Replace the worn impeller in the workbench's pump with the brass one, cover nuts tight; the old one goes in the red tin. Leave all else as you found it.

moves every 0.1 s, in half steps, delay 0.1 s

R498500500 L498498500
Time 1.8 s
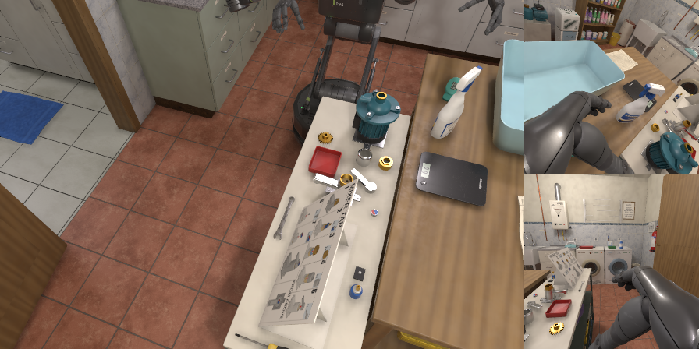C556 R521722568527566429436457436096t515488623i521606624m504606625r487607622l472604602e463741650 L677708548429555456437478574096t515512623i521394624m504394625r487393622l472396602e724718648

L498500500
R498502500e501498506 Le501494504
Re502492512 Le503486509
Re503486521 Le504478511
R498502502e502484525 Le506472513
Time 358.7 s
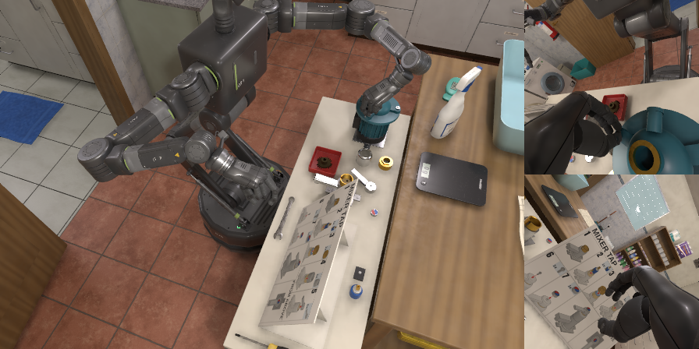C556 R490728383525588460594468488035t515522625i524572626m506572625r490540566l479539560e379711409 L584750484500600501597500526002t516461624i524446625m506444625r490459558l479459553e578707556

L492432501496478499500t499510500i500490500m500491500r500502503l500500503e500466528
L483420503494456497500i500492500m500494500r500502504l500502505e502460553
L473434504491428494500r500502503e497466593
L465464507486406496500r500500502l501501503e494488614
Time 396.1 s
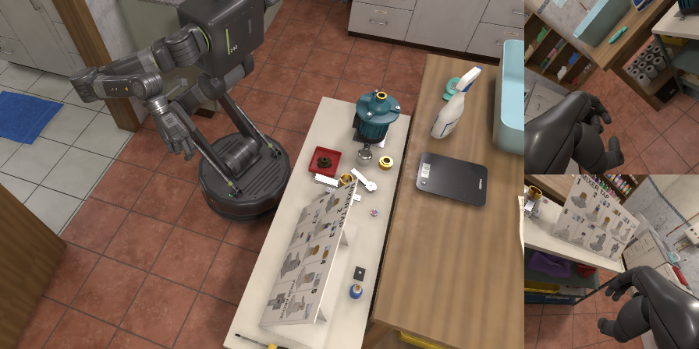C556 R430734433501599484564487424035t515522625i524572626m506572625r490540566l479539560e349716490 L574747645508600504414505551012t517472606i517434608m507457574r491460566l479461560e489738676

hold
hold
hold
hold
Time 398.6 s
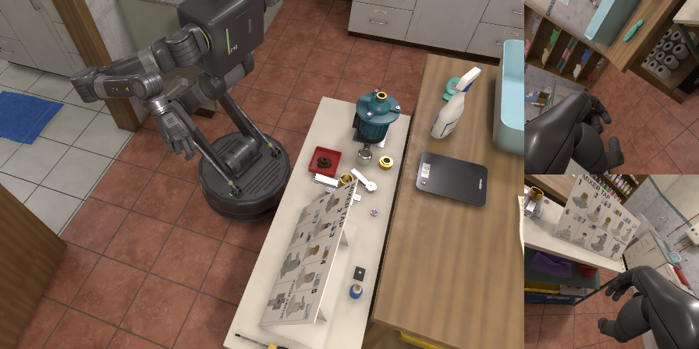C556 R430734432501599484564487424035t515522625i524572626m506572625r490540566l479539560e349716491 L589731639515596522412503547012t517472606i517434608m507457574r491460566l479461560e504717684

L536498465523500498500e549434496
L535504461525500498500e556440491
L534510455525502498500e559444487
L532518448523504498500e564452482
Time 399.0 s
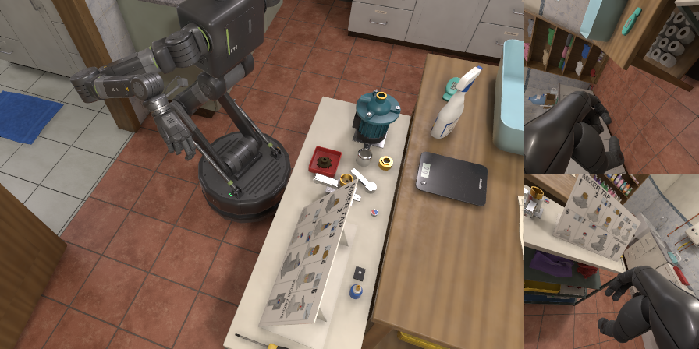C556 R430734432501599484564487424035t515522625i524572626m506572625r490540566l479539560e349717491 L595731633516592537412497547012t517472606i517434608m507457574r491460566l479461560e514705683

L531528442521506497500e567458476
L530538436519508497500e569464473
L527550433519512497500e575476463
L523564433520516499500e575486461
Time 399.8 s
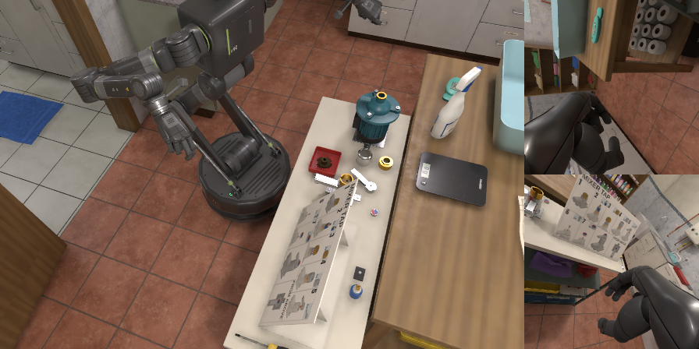C556 R430734432501599484564487424035t515522625i524572626m506572625r490540566l479539560e349717491 L605752613524577559421481558012t517472606i517434608m507457574r491460566l479461560e543697671

L492656485551542512500
L481664493553546512500
L471664491546546513500
L466658483539542512500e527596458
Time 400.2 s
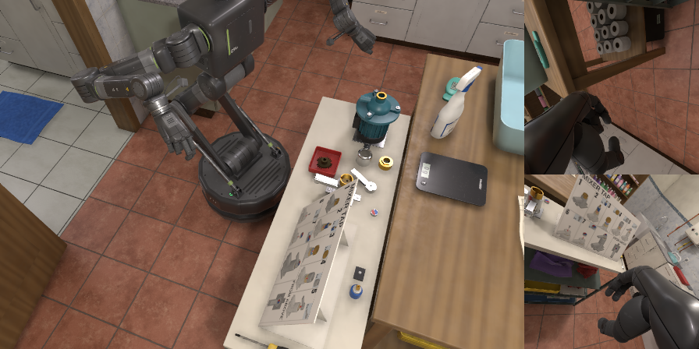C556 R430734432501599484564487424035t515522625i524572626m506572625r490540566l479539560e349717491 L604781611537558573440454566012t517472606i517434608m507457574r491460566l479461560e555708662

L465646464523534508500e510612461
L468636448508522503500e492628464
L473622441492506501500e473630467
L477612444482490501500e454632470
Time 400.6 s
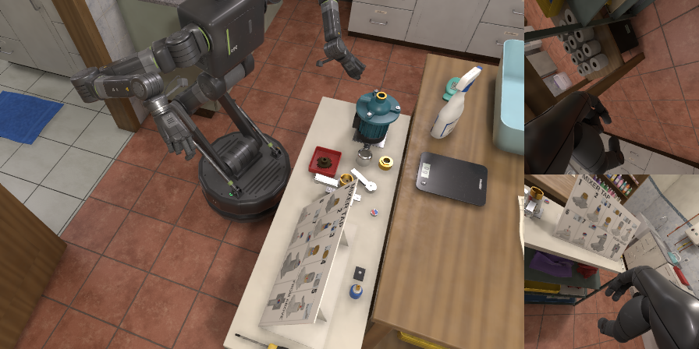C556 R430734432501599484564487424035t515522625i524572626m506572625r490540566l479539560e349717492 L598808604549550572456443569012t517472606i517434608m507457574r491460566l479461560e558728654

L478602458476476500500e439624476
L475598480475464502500e424616482
L471594504475454502500e413602486
L464588523475448504500e404588491
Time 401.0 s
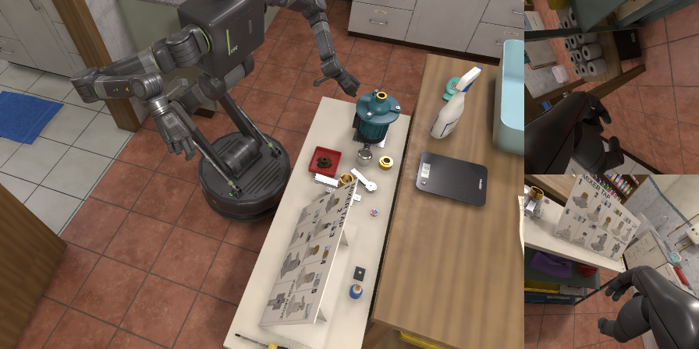C556 R430734432501599484564487424035t515522625i524572626m506572625r490540566l479539560e349717492 L593828597536561571445452568012t517472606i517434608m507457574r491460566l479461560e548752649

L458584534475444504500e402574495
L457574540473438506500e404560495
L459564540469434503500e408550495
L464552537465430501500e413540496
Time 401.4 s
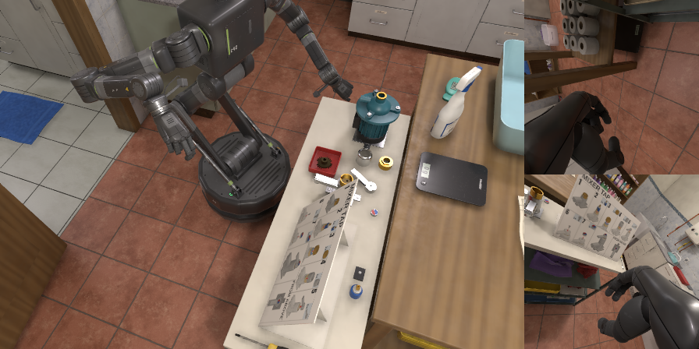C556 R430734432501599484564487424035t515522625i524572626m506572625r490540566l479539560e349717492 L584844603507573568423461550012t517472606i517434608m507457574r491460566l479461560e530767647

L468540533464428498500e420532495
L475530530462426496500e426524494
L481524529462426494500e432518495
L485520532465426492500e436516494
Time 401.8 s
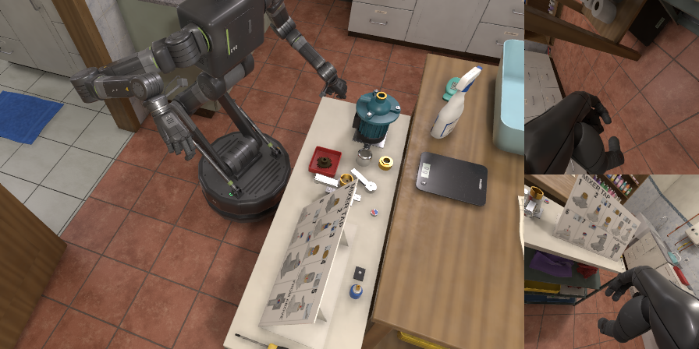C556 R430734432501599484564487424035t515522625i524572626m506572625r490540566l479539560e349717491 L577852608481587545406471517012t517472606i517434608m507457574r491460566l479461560e515773645

L489514533467430493500
L490510535471434493500
L492508537475440492500
L491508541479444493500
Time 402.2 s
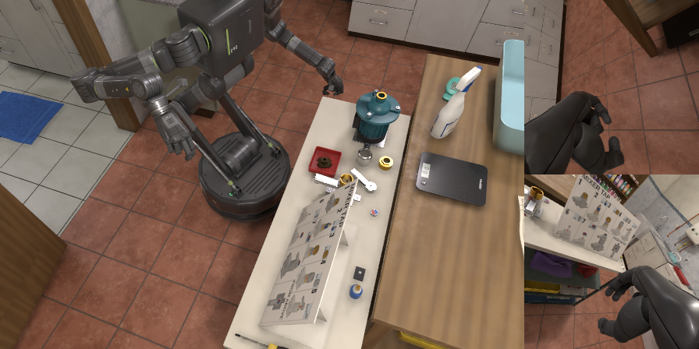C556 R430734432501599484564487424035t515522625i524572626m506572625r490540566l479539560e349717491 L574855613472595514405475479012t517472606i517434608m507457574r491460566l479461560e504776644

L491508541483448493500
L490506539485454494500
L490504535487460494500
L491502531488468496500
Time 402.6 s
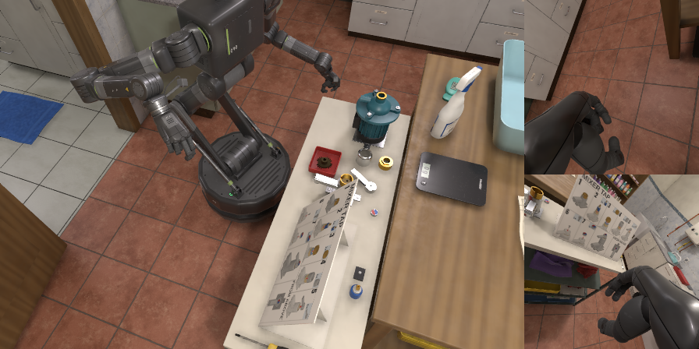C556 R430734432501599484564487424035t515522625i524572626m506572625r490540566l479539560e349717491 L572856620475597493416475452012t517472606i517434608m507457574r491460566l479461560e496777642

L494502527492474497500
L495502521494480497500e485498504
L498500514496486497500
L499500506
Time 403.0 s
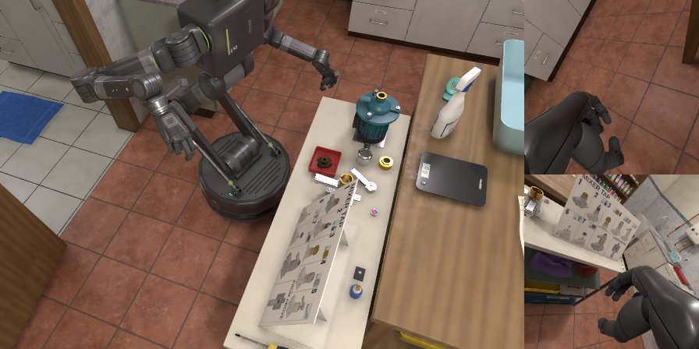C556 R430734432501599484564487424035t515522625i524572626m506572625r490540566l479539560e349717491 L570857625480597484424474440012t517472606i517434608m507457574r491460566l479461560e491777642

hold
hold
L502500500
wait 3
L500500500
hold
L500500502
hold
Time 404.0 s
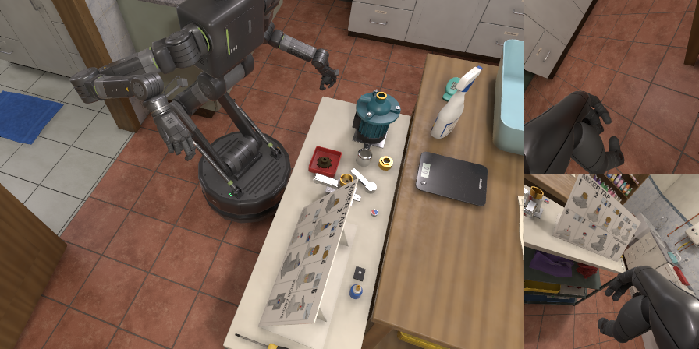C556 R430734432501599484564487424035t515522625i524572626m506572625r490540566l479539560e349717491 L570857626480597483425474439012t517472606i517434608m507457574r491460566l479461560e491777642

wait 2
R502500498 L502502500
R502506498e494488509 L502508500e497508493
R504516499e493480517 L500516500e494520487
R504526501e493480521 L500526500e491534482
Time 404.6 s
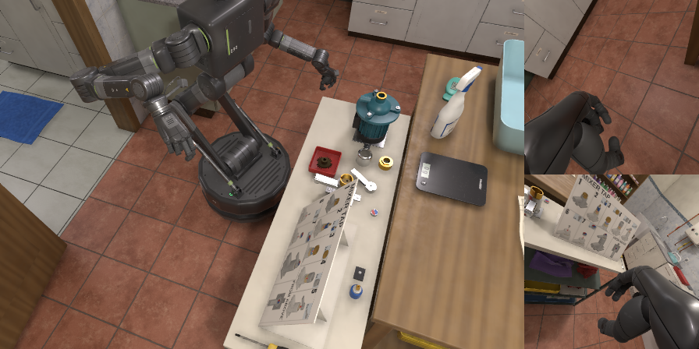C556 R430735432501599484564487424035t515522625i524572626m506572625r490540566l479539560e349716492 L570857626480597484425474439012t517472606i517434608m507457574r491460566l479461560e490777642

R504536501e497494522 L500536500502498500500e491542482
R502546498e499500522 L500546500e493548483
R502554498e500504524 L500554500e495550481
R502556498502500500500e502506525 L500556500500500502500e497550483
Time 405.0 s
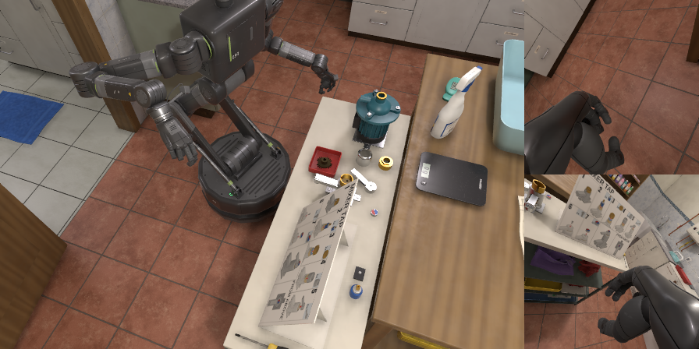C556 R430743432501599484564487424035t515522625i524572626m506572625r490540566l479539560e348714495 L570865626480597484426475438012t517472606i517434608m507457574r491460566l479461560e489784639

R504550501e505514521 L500552500e496550487
R504548499e507520519 L500550500e496550489
R502548498500500502500e509524520 L502548500e496548489
R502546498e509524520 L502546500e495546491
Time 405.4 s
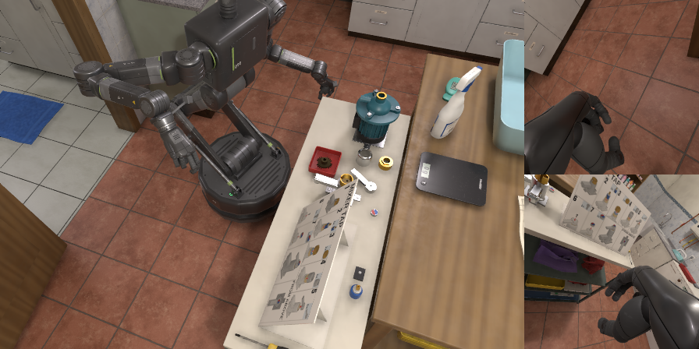C556 R431753432501599485564488424035t515522625i524572626m506572625r490540566l479539560e349716498 L569875626479596484426474438012t517472606i517434608m507457574r491460566l479461560e489794636

R502546498e511526522 L500546500e495546491
R502544500e513528522 L500544502e495546493
R502548500e515528523 L500548500e495548491
R502546498e515530523 L502546500502500500500e497546491
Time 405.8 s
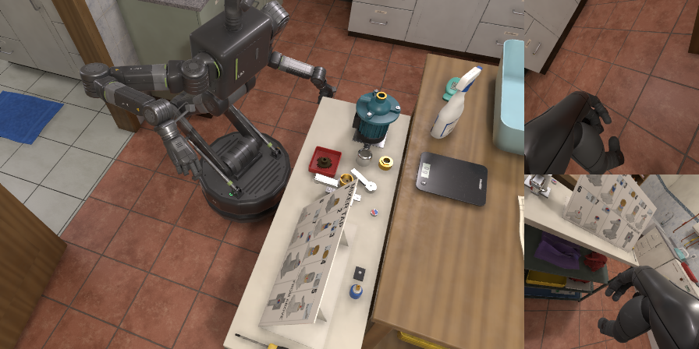C556 R430762432500599485564488424035t515522625i524572626m506572625r490540566l479539560e351720501 L569884626479596484426474438012t517472606i517434608m507457574r491460566l479461560e488803634

R504546499e517530523 L500546500e497546491
R504546499e517532523 L500546500e497546491
R502546500e519534523 L500548500e497546491
R502546498e519538523 L500546500e497546491
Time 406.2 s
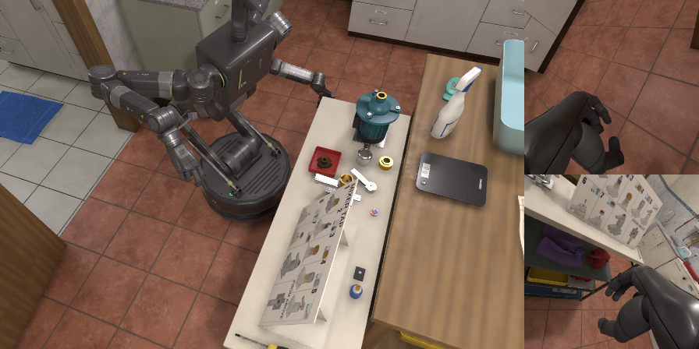C556 R431771432500599485564488424035t515522625i524572626m506572625r490540566l479539560e354726505 L569893626479597485426474438012t517472606i517434608m507457574r491460566l479461560e488811632

R502542498e519546521 L500544500e497544493
R502546498e518560517 L500546500e497546493
R502544500e516576515 L502546500e499546494
R502546500e513600506 L502546502e499546492
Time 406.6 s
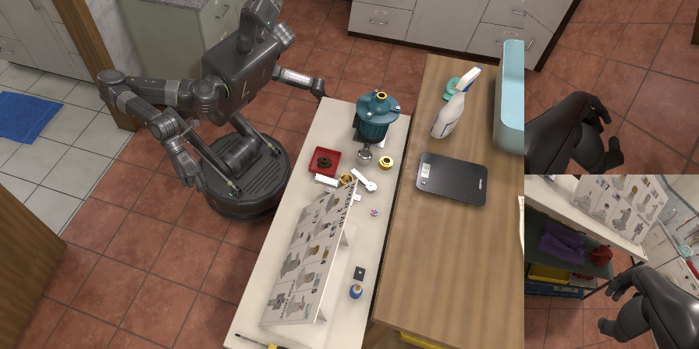C556 R431780431500599485564488424035t515522625i524572626m506572625r490540566l479539560e357734509 L569902626479597485426474438012t517472606i517434608m507457574r491460566l479461560e487820631

R502542500e512612502 L500544500e497546493
R502542498e513624494 L500542498e497546493
R502546498e516632490 L500546498e497548491
R502548498e519636485 L502546500e500550490
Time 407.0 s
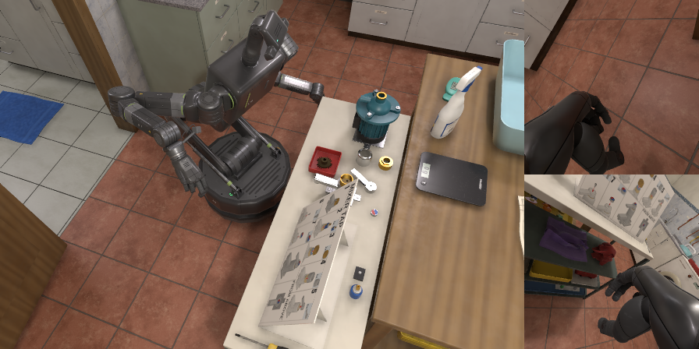C556 R431788432500599485564488424035t515522625i524572626m506572625r490540566l479539560e359754510 L569910626479597485426474438012t517472606i517434608m507457574r491460566l479461560e487829629

R500548500e521634483 L502548500e500550490
R500544500e523626481 L502546498e497548491
R500542502e525622480 L502546498e498548489
R500538502e526610478 L502540498e497548491
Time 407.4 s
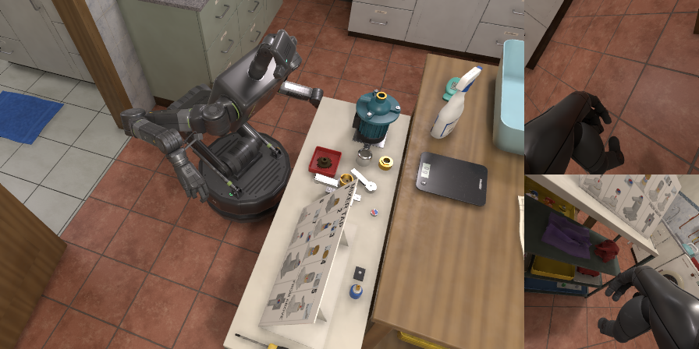C556 R431797432501599485564488424035t515522625i524572626m506572625r490540566l479539560e363780507 L569919626479597485426474438012t517472606i517434608m507457574r491460566l479461560e487838628

R500532500500500500500e526598478 L505532497498500500500e495546493
R500522500e521576481 L503524496e495538493
R500510502500500498500e512546488 L505514497498500498500e495524491
Re505520495 L504504499e497510491
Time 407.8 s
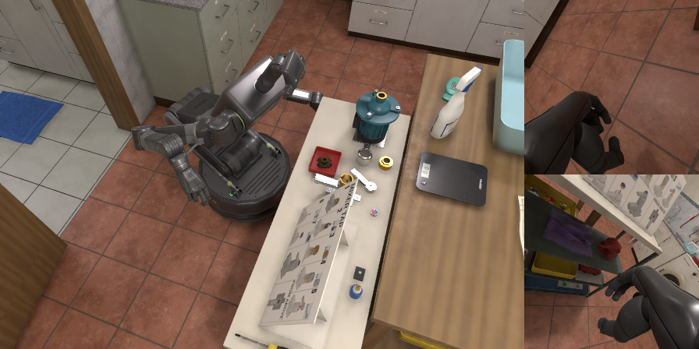C556 R431803432501599484564488424035t515522625i524572626m506572625r490540566l479539560e368799503 L570925626479596484426474438012t517472606i517434608m507457574r491460566l479461560e486847626

L502500500
hold
hold
hold
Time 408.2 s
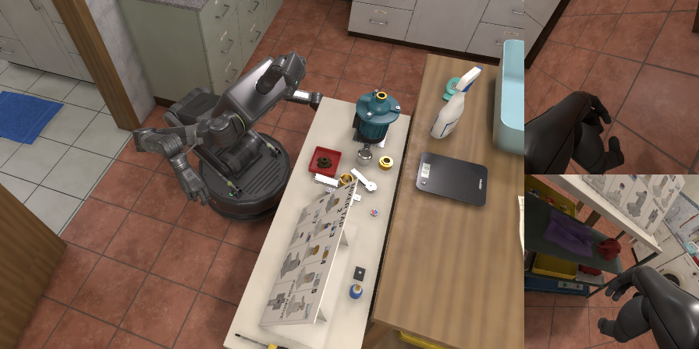C556 R430803432502599485564487424035t515522625i524572626m506572625r490540566l479539560e369801503 L570925626480597484425474439012t517472606i517434608m507457574r491460566l479461560e486848625

hold
Lt500502503i500497505m499500503
Lt501510512i500487514m499497518
Lt500525518i501472517m498482539
Lt499533513i503470510m500450545
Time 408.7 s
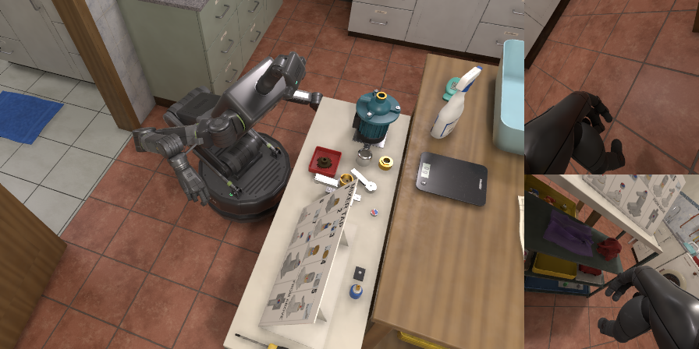C556 R430803432501599485564487424035t515522625i524572626m506572625r490540566l479539560e369801503 L570925626480597484425474438024t518479615i517424619m506456587r491460566l479461560e486848625

Lt498528504i505479502m501447531
Lt498516499i505489499m502458510
Li504495499m501480500
hold
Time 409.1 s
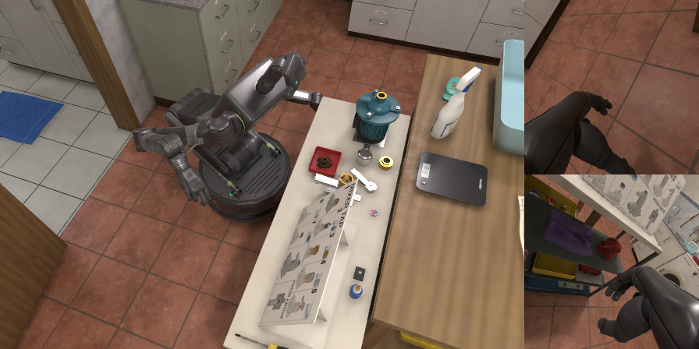C556 R430803432501599485564487424035t515522625i524572626m506572625r490540566l479539560e369801503 L570925626480597484425474438096t516511623i523396625m506399626r491460566l479461560e486848625

L500502498500502500500t499497501i501504501m500501500
L493518481500512498500t499492501i500510501m500508500e498492510
L484538459501524494500t500487501i500514501m500512500e499482522
L475558439504536490500t500487500i500511500m500511500e505476533
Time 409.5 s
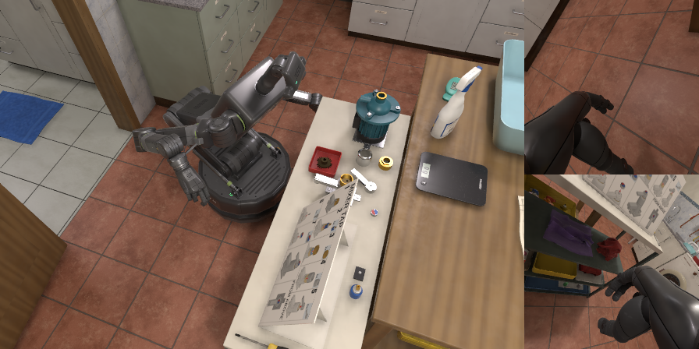C556 R430803432501599485564487424035t515522625i524572626m506572625r490540566l479539560e369801503 L570927624480597485423475442089t515506624i524403626m506400626r491460566l479461560e486848625

L473566429504542490500t500489500i500510500m500512500e517480535
L470572422504544490500t500489500i500511500m500512500e528490531
L470574422502544490500t500486500i500511500m500512500e537502522
L471576427502542490500t500488500i500511500m500512500e536514506
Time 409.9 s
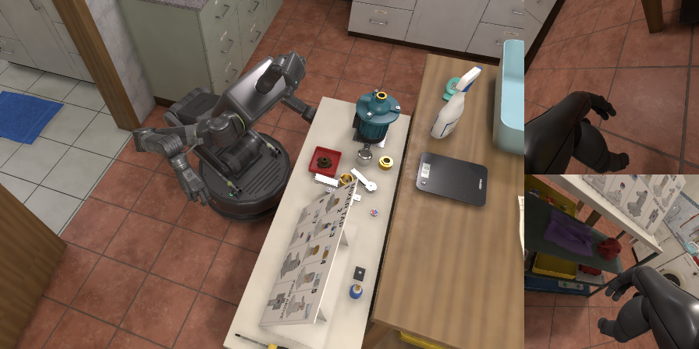C556 R430803432501599485564487424035t515522625i524572626m506572625r490540566l479539560e369801503 L565939611483598492409482464059t515490625i524418626m506416626r491460566l479461560e489844631

L476574433503538492500t500498500i500501500m500502500e525528484
L481570440503532494500t501482496i499510498m500510497r499499498l500500498e521534471
L482568447501526496500t500499500i500503500m500504500r499500500l501500500e519536467
L487564451501522494500t500497500i500503500m500503500r500500501e525532468
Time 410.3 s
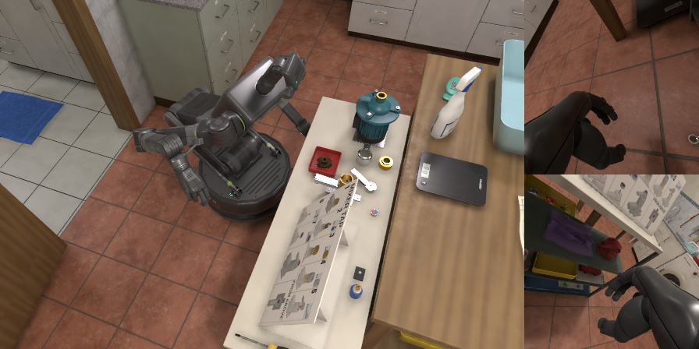C556 R430803432501599485564487424035t515522625i524572626m506572625r490540566l479539560e369801503 L561954598487599498402487486033t515475623i523428625m506427624r490460565l479461559e494849630

L489566456501520494500t500505501i500498500m500499501l500500501e528534466
L490562458501518494500i500499500e528532464
L490558464501514496500e524532463
L494538475500510498500
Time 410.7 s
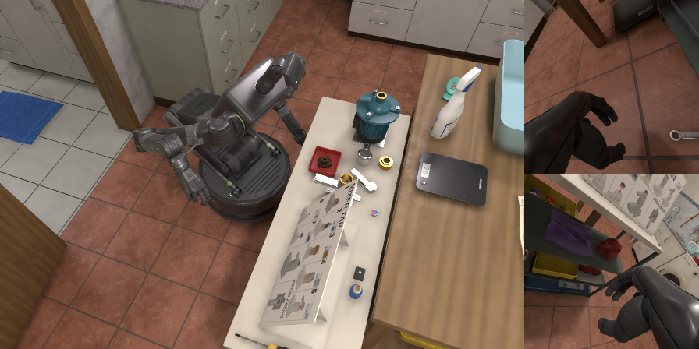C556 R430803432501599485564487424035t515522625i524572626m506572625r490540566l479539560e369801503 L559966590491600500400491499037t515479624i524427625m506427625r490460566l479461560e499855623

hold
hold
hold
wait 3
B500493500
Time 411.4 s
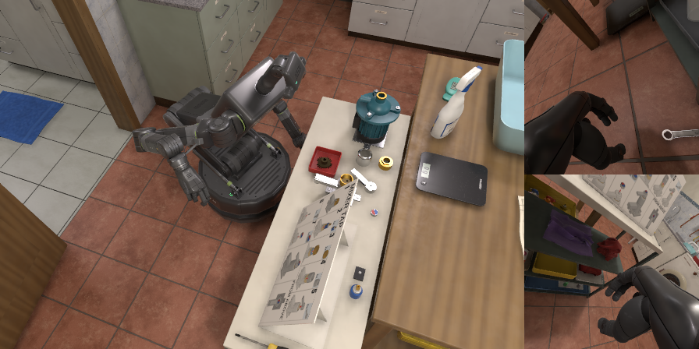C556 R430803432501599485564487424035t515522625i524572626m506572625r490540566l479539560e369801503 L558969588491600500400491502037t515479624i524427625m506427625r490460566l479461560e501858620

B501478500
B502464500
R495504493500500500500 B502457500
B502463500
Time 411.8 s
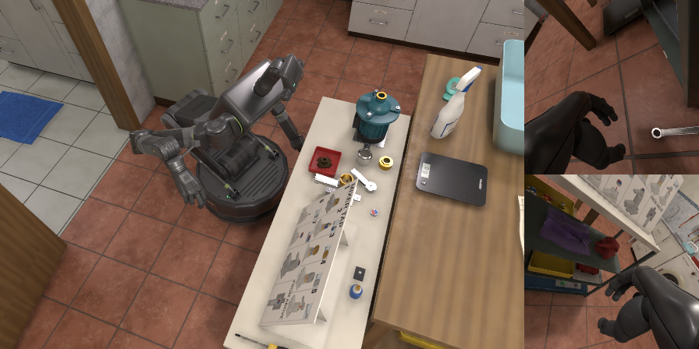C556 R426802427501599484564487424035t515522625i524572626m506572625r490540566l479539560e364801497 L554970582491600500400491502037t515479624i524427625m506427625r490460566l479461560e497858614

B501478500
hold
hold
hold
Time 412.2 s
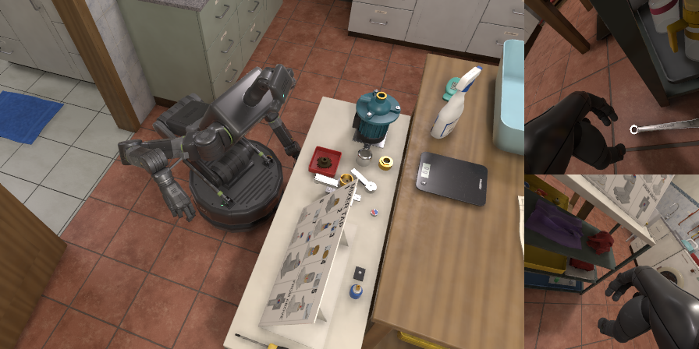C556 R419803417501599485564487424035t515522625i524572626m506572625r490540566l479539560e357801488 L547969573491600501400491502037t515479624i524427625m506427625r490460566l479461560e490858606

hold
hold
hold
hold
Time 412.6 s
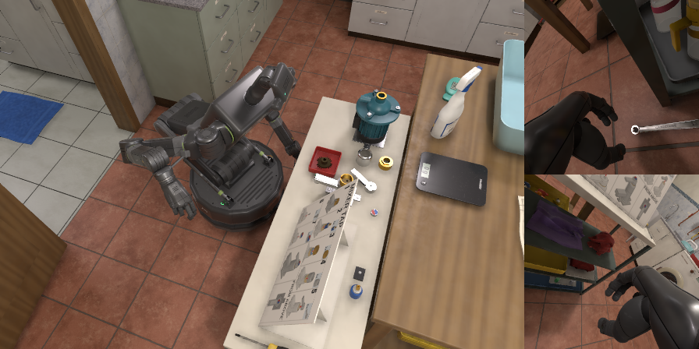C556 R420803418501599484564487424035t515522625i524572626m506572625r490540566l479539560e358801489 L548969574491600501400491502037t515479624i524427625m506427625r490460566l479461560e490858606

L500502500
L500514500e509506493
L500528500e520512487
L500538500e527516482
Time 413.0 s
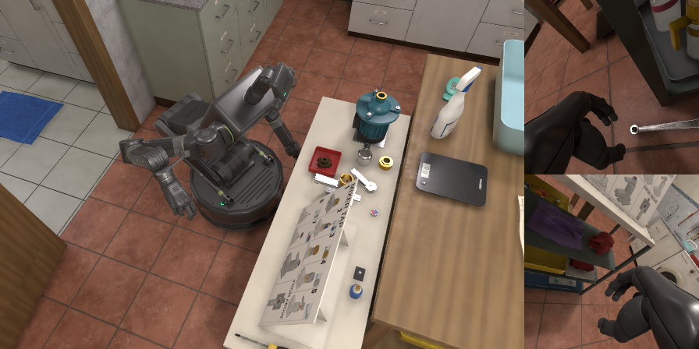C556 R419803418501599484564487424035t515522625i524572626m506572625r490540566l479539560e358801489 L547971574491600500400491502037t515479624i524427625m506427625r490460566l479461560e491858606

L500540500e528518478
L500540500e528518476
L500538500e530518474
L500538500e532516475
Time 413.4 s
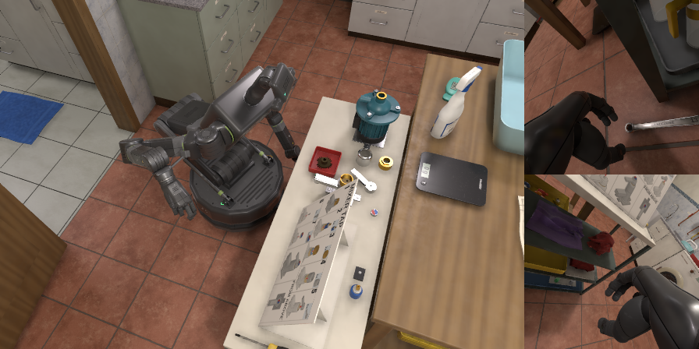C556 R420803418501599484564487424035t515522625i524572626m506572625r490540566l479539560e358801489 L547978574491600500400491502037t515479624i524427625m506427625r490460566l479461560e496861602

L500536500e534516475
L500524502
hold
hold
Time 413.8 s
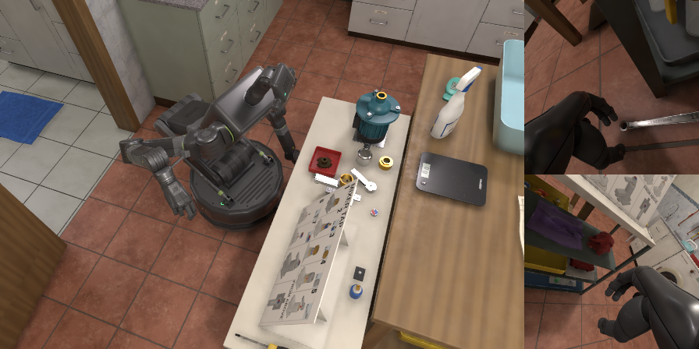C556 R420803418501599484564487424035t515522625i524572626m506572625r490540566l479539560e358801489 L547984574491600500400491502037t515479624i524427625m506427625r490460566l479461560e502864597

L500500500
hold
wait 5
L498498500
hold
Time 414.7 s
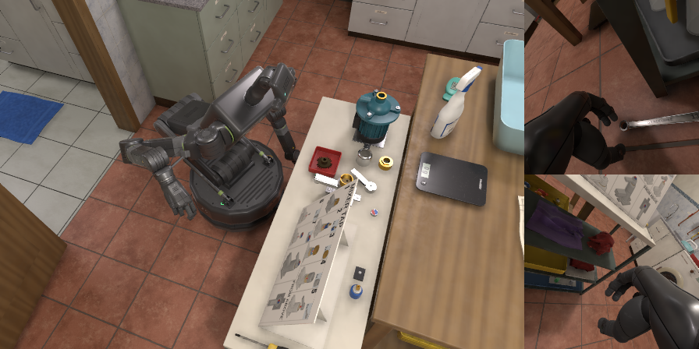C556 R420803418501599484564487424035t515522625i524572626m506572625r490540566l479539560e358801489 L547984574491600500400491502037t515479624i524427625m506427625r490460566l479461560e502864597

hold
hold
L507506497t500498500i500502500m500502500
L513514492t500493499i500504499m500503499r500500499l500500499
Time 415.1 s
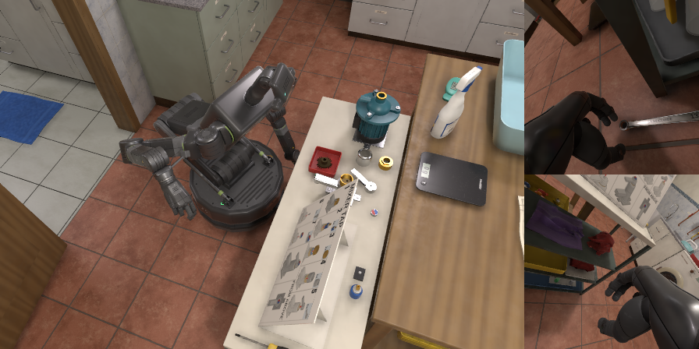C556 R420803418501599484564487424035t515522625i524572626m506572625r490540566l479539560e358801489 L547984574491600501400491502037t515479624i524427625m506427625r490460566l479461560e501864597

L520520489t500499500i500502500m500502500r499500500l501500500
L518522489t500493499i500504499m500504499r500500499l500500499
L511522492t501484496i499508498m500508498r500500497l500500497
L505520495t500502501i500499501m500499501r500500501l500500501
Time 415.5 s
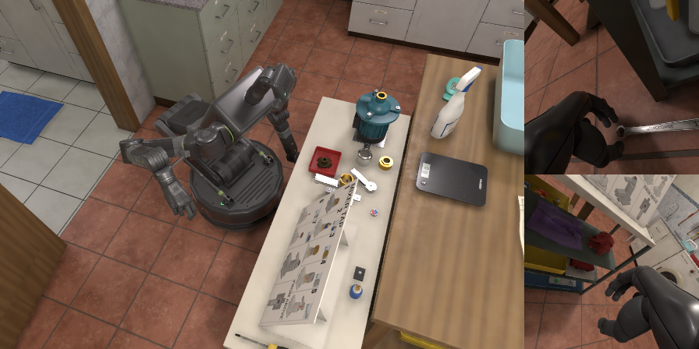C556 R420803418501599484564487424035t515522625i524572626m506572625r490540566l479539560e358801489 L550988572491600500400491502027t515473623i524432625m506431624r490460565l479461559e506866593

L502520498l500500501
L502518500i501495501r500500502
hold
L500504502
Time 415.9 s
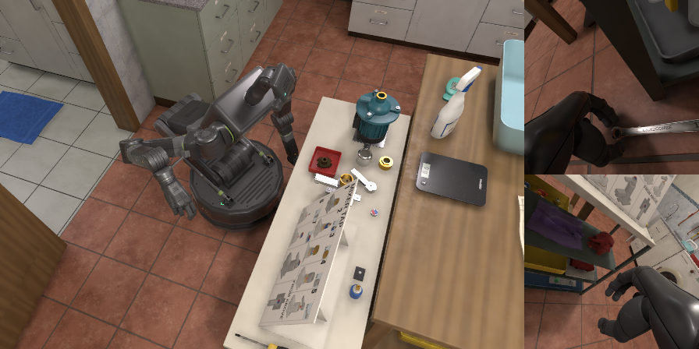C556 R420803418501599484564487424035t515522625i524572626m506572625r490540566l479539560e358801489 L551992572491600500400491502032t515476625i524430625m506429626r490460566l478461559e511868588

hold
hold
hold
L498504502501498496500m500499500
L498504502500498490500
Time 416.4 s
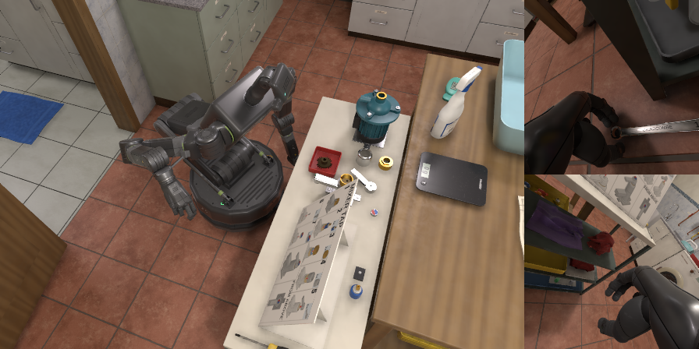C556 R420803418501599484564487424035t515522625i524572626m506572625r490540566l479539560e358801489 L551992572491600500400491502032t515477625i524429625m506429625r490460566l478461559e512868587

L496506499
L498506500499500496500i499499501
hold
L498506500i499498501
